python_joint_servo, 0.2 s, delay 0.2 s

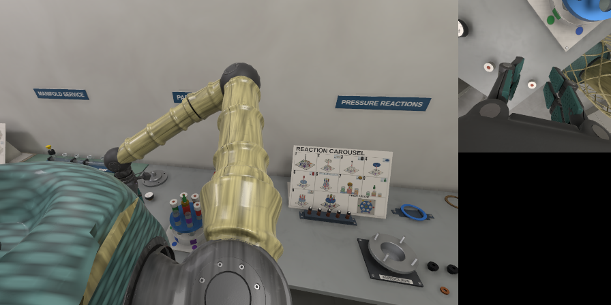R joints 106 6 62 111 -82 -61 -11, 541 173 161, -1 -1 -100, -94 -35 1, 48. Torso joints 748. Base. Camera -48 -234 789, 84 4 -54, 3 -100 -4
arm.servo_j([1.857, 0.105, 1.085, 1.942, -1.438, -1.061, -0.196])
arm.gripper.move(0.048)
torso.move(0.748)
base.move(0.000, 0.000, 0.000)

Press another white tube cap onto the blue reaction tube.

arm.servo_j([1.780, -0.038, 1.055, 1.878, -1.507, -1.015, -0.084])
